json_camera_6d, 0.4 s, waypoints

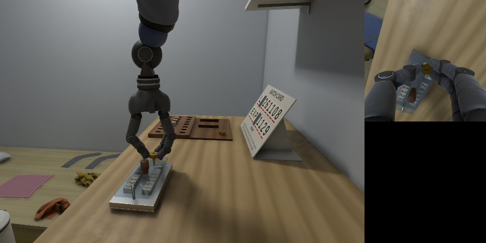R -85 84 658, 1 96 27, 97 -8 24, 15, tips 0 -19 176, 15 17 178, -15 20 178. Base. Camera 1122, -1 -96 -27
{"arm": {"position": [-0.085, 0.084, 0.658], "rotation": [-0.255, -0.259, 0.932, 0.967, -0.082, 0.242], "gripper": 0.015, "thumb": [0.000, -0.019, 0.176], "index": [0.015, 0.017, 0.178], "middle": [-0.015, 0.020, 0.178]}, "base": [0.000, 0.000, 0.000]}

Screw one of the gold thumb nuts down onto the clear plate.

{"arm": {"position": [-0.085, 0.084, 0.657], "rotation": [-0.278, -0.256, 0.926, 0.960, -0.085, 0.265], "gripper": 0.013, "thumb": [0.000, -0.019, 0.176], "index": [0.015, 0.017, 0.178], "middle": [-0.015, 0.020, 0.178]}, "base": [0.000, 0.000, -0.001]}
